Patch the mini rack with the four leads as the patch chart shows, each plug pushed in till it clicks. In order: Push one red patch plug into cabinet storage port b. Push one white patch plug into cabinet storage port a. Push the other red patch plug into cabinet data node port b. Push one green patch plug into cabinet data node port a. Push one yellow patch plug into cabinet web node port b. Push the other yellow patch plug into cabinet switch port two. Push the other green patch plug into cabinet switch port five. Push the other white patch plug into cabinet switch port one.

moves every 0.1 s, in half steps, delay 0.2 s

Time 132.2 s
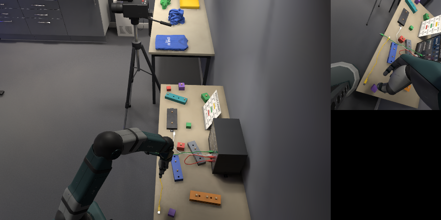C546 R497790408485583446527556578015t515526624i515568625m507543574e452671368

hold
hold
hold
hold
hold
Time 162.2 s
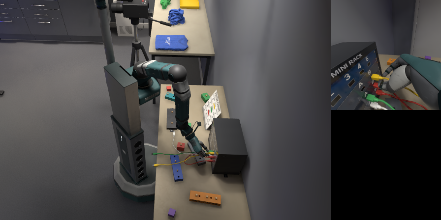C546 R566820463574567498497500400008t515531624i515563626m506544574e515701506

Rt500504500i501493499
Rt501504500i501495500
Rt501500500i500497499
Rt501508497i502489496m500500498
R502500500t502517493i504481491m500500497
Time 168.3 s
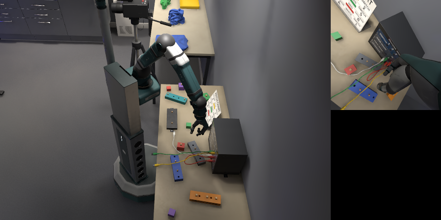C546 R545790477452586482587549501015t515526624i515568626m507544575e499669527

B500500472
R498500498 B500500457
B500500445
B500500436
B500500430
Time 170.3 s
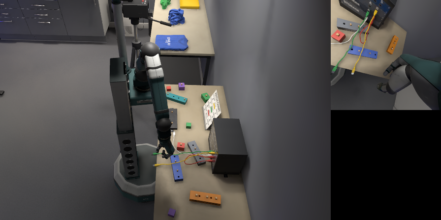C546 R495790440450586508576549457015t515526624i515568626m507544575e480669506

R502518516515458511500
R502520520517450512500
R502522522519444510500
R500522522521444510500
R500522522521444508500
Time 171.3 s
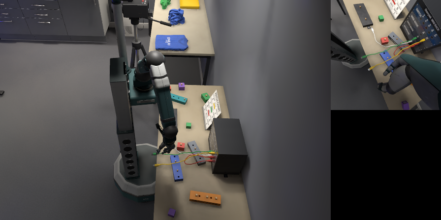C546 R495800450443580482566557548015t515526624i515568626m507544575e486677498

R496524522526446496500
R496526520527446492500
R496528520527448490500
R494528520529450489500
R494532520529450487500
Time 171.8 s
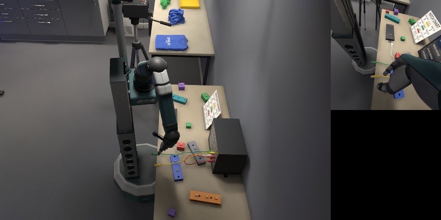C546 R494808455460589478530535589015t515526624i515568626m507544575e489684493

R494540520532452485500
R492560517530456485500
R491578513526462482500
R491582507517476488500
R494578503511488493500
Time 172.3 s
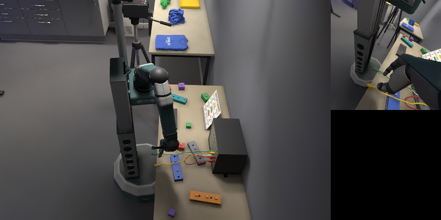C546 R493822460479597490497510599015t515526624i515568626m507544575e491696485

R496562502
R498544500
R500522500
hold
hold
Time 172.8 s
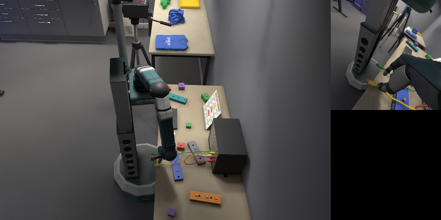C546 R492836461482598494492505600015t515526624i515568626m507544575e492708479

hold
hold
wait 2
R496510500
R494520497498502500500
R492530497
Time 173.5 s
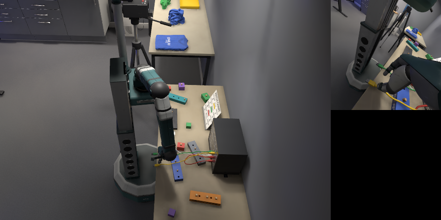C546 R491838461482598493492505600015t515526624i515568626m507544575e492709479

R492536499498502498500
R492538499
R492538499
R494532499
R498524498
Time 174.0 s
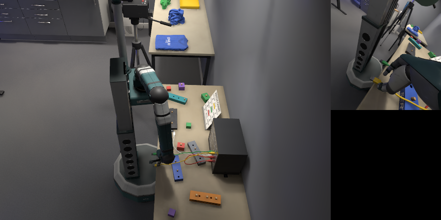C546 R489847460483598493494506600015t515526624i515568626m507544575e491716476

R500518500
R500512500
hold
hold
hold
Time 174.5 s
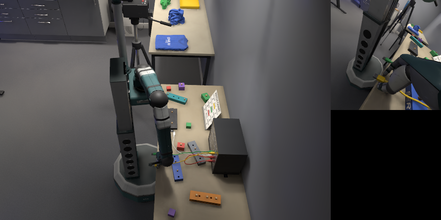C546 R489851460483598492494507600015t515526624i515568626m507544575e491720475

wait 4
Rt500505500i500494500
hold
Rt500505500i500494500
Rt500504500i501494500
Rt500504500i501494500
Rt500504500i501494500
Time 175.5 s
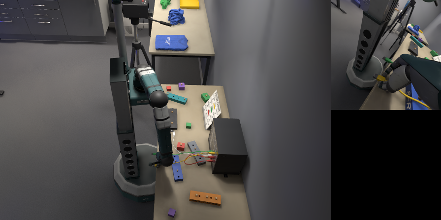C546 R489851460483598492494507600006t515531624i515561626m507544575e491720475

Rt500501499i500497499
Rt501512496i502487495m500500498
Rt502524491i504476489m500500497
Rt504532486i506470484m500500497
Rm500500497
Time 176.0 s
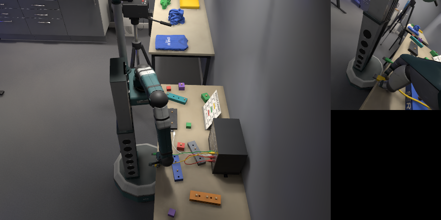C546 R489851460483598492494507600002t515533624i517557625m507544573e491720475

Ri505470484m500500497
Rm500500497
Rm500500497
hold
R502488502498502502500m500500497
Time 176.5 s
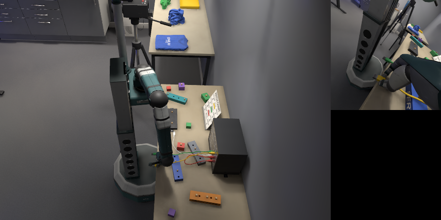C546 R489851460483598492494507600001t515535624i516557625m507544568e491720475

R508464505496504504500
R519440510489510509500m500500497
R536422519482520516500
R548420527476530522500m500500497
R553426533472538523500
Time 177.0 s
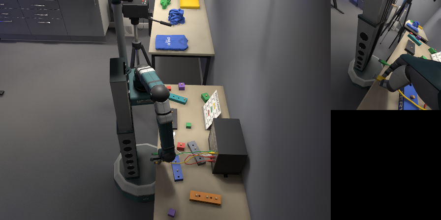C546 R493839462476596486501515599001t515535624i516557625m507544565e494708480

R553434535468544521500
R551442535468546517500
R545448534471548513500
R543454532471550511500
R541456532471552507500
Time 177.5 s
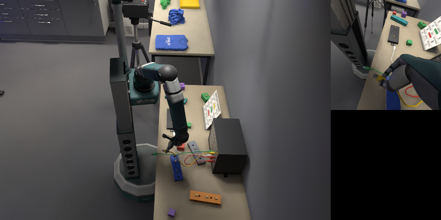C546 R507821471451584475533544583001t515535624i516557625m507544563e503689496

R539458532474552504500
R535460531476552502500
R531462529478554500500
R530462525478556496500
R530464525478556494500
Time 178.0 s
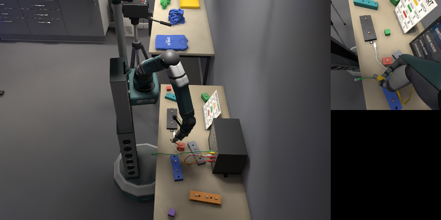C546 R519809481437576485566563541001t515535624i516557625m507544563e504677509

R528466525481556492500
R526468521483556490500
R526468519485554489500
R525470516487554485500
R525474514488556483500t506530486m500501500
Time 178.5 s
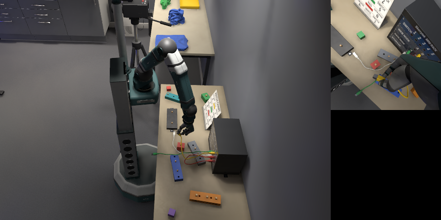C546 R526801488440580502580560496001t515535624i516557625m507544563e500668519

R523476512490554481500
R521478508490554479500
R522482504492554477500
R522486500494554475500
R522488496494552473500
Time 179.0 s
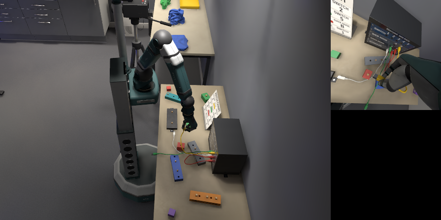C546 R533795491461590520575543450001t516535624i516557625m507545563e493662527

R520490496495550471500
R521492494497550470500
R521494492499550468500
R521496490499548468500
R521500490499546464500
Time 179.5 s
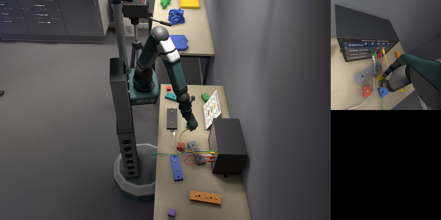C546 R540793490498597526551523417001t516535624i516557625m507545563e490660530

R523504488502546462500
R526508484504544460500
R526516480504542460500
R534528479504538458500
R546548482506532458500
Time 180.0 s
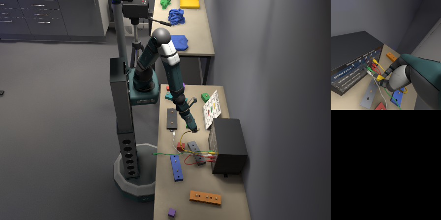C546 R548794486541589519519513403001t516535624i516557625m507545563e495663526

R549560489505522464500
R545562496504512476500
R534552501503502488500
R524540504
R516526501500498498500
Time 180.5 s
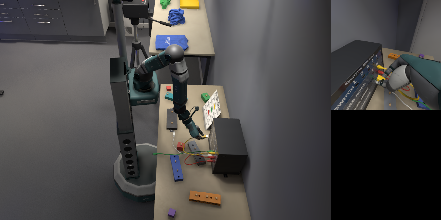C546 R561809483566574514505514401001t516535624i516557625m507545563e512680514

hold
hold
hold
hold
hold
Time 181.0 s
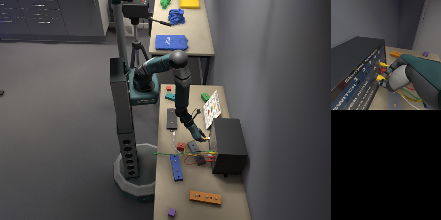C546 R563811483566574514506514401001t516535624i516557625m507545563e515683512

R500500500
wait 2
R504500500496496500500
R510498501494494501500
R516498501492492501500
R520498502492492501500
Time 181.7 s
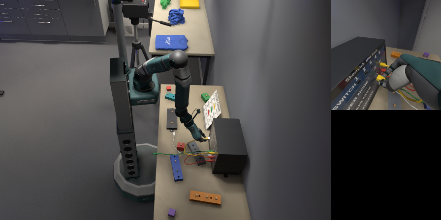C546 R564811483565574514508512401001t516535624i516557625m507545563e515683512

R524500500496494500500t503530486
R522500500500496500500
R518500500500498500500
R512500499500498500500
R506500499
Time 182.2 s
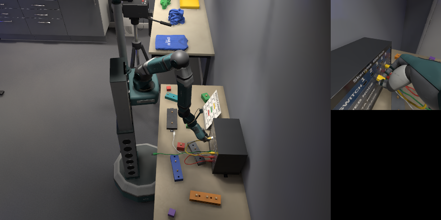C546 R569811483564575515513508401001t516535624i516557625m507545563e517684513

R504500498
R504500498
R506500499
hold
hold
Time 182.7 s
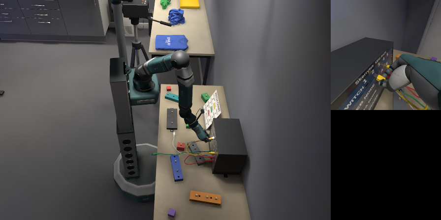C546 R571811483564575515513509401001t515535624i516557625m507545563e518685513

hold
hold
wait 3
Rt507540477i509461475
R504498502t508543475i510459473
R507492507500498500500t508543474i510459472
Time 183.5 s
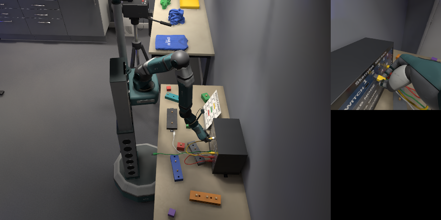C546 R571811483564575515513509401001t515535624i516557625m507545563e518685513

R513488509498496500500
R517488512498496500500
R519492510500496500500t508541476i510456471
R521496510
R523498508t508539477i511454469
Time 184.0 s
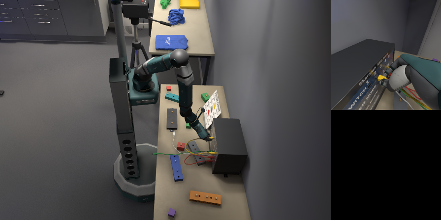C546 R572809484564575516515508402000t514538623i516560626m507545563e517683515

R525498508500496498500
R527498509
Ri511455470
R522498506t508540475
hold
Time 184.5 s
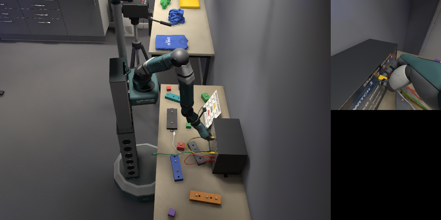C546 R574808484563575517517509402000t513537623i516559626m507545563e518683516

hold
R510500503t506532484i508464480
R500500502498500498500t502512496i502487496
R500500502t500499500i500501500
R502498502500500500500t499498500i499504500
R494488499502502500500t499496500i499505500
